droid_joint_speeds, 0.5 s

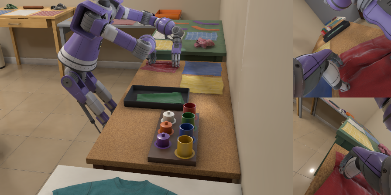R joints 88 4 -97 101 49 -51 20, 320 207 814, 0 1 -100, 12 99 1, 0, tips 16 46 120, 20 59 125, 4 55 123, -13 56 121. L joints 87 52 -77 85 109 -59 -68, 495 183 829, 0 -2 -100, -4 100 -2, 65, tips 14 -7 124, 21 -87 125, 4 -87 125, -12 -87 122. Torso joints 425. Base. Camera 660 -1805 1541, -16 88 -44, 99 17 -2

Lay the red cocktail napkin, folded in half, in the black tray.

[0.00, 0.00, 0.00, 0.00, 0.00, 0.00, 0.00, 1.00, 0.000, 0.004, -0.001, 0.000, -0.002, 0.001, -0.001, -0.003, -0.001, 0.000, 0.000, 0.000, -0.03, -0.02, 0.00, -0.03, 0.00, 0.01, -0.03, 0.32, 0.000, 0.000, 0.000, 0.000, 0.000, 0.000, 0.000, 0.000, 0.000, 0.000, 0.000, 0.000, 0.000, 0.000, 0.000, 0.000]
